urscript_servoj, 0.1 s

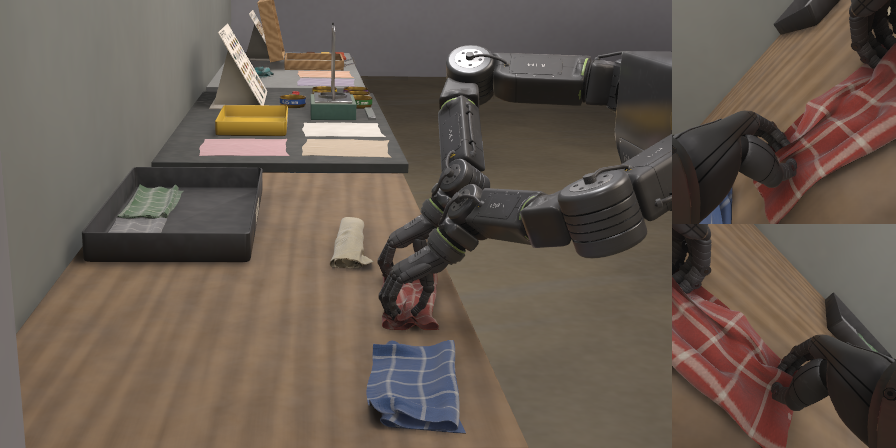R joints 95 24 -125 109 40 -66 112, 509 -67 13, 2 0 -100, 100 -9 2, 17, tips 14 30 102, 18 58 104, 4 61 104, -10 62 102, -23 63 91. L joints 71 39 -96 109 32 -66 78, 521 97 13, 2 0 -100, -99 11 -2, 17, tips 14 -30 101, 18 -57 104, 3 -61 104, -11 -61 102, -23 -63 92. Torso joints 741. Base. Camera 709 1540 570, -4 -96 -27, -100 4 1
servoj([1.6494, 0.4161, -2.1779, 1.9013, 0.6981, -1.1446, 1.9549]) # right
rq_move(202) # right
set_thumb([0.014, 0.030, 0.102]) # right
set_index([0.018, 0.058, 0.104]) # right
set_middle([0.004, 0.061, 0.104]) # right
set_ring([-0.010, 0.062, 0.102]) # right
set_little([-0.023, 0.063, 0.091]) # right
servoj([1.2441, 0.6880, -1.6752, 1.9078, 0.5569, -1.1576, 1.3672]) # left
rq_move(201) # left
set_thumb([0.014, -0.030, 0.101]) # left
set_index([0.018, -0.057, 0.104]) # left
set_middle([0.003, -0.061, 0.104]) # left
set_ring([-0.011, -0.061, 0.102]) # left
set_little([-0.023, -0.063, 0.092]) # left
set_torso([0.741])
set_base([0.000, 0.000, 0.0000])

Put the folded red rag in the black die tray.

servoj([1.6431, 0.4126, -2.1790, 1.8914, 0.6876, -1.1422, 1.9569]) # right
rq_move(255) # right
set_thumb([0.015, 0.039, 0.099]) # right
set_index([0.018, 0.050, 0.102]) # right
set_middle([0.004, 0.054, 0.103]) # right
set_ring([-0.010, 0.056, 0.102]) # right
set_little([-0.023, 0.057, 0.091]) # right
servoj([1.2413, 0.6847, -1.6757, 1.8958, 0.5545, -1.1493, 1.3638]) # left
rq_move(255) # left
set_thumb([0.015, -0.039, 0.099]) # left
set_index([0.018, -0.050, 0.103]) # left
set_middle([0.003, -0.055, 0.104]) # left
set_ring([-0.011, -0.056, 0.102]) # left
set_little([-0.023, -0.057, 0.092]) # left
